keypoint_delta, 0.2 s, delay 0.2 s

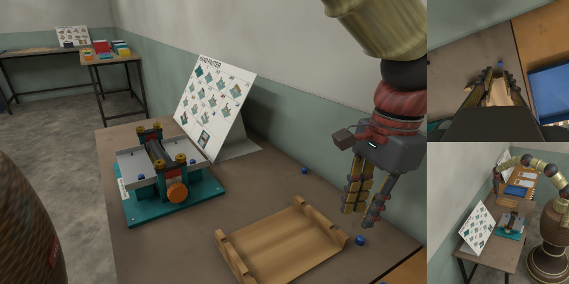R 274 349 339, -1 100 0, 18 0 -98, 28. Base. Camera 433, -2 49 87, 100 3 0

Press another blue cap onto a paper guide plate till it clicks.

R517519493508500501502500500 B500500500
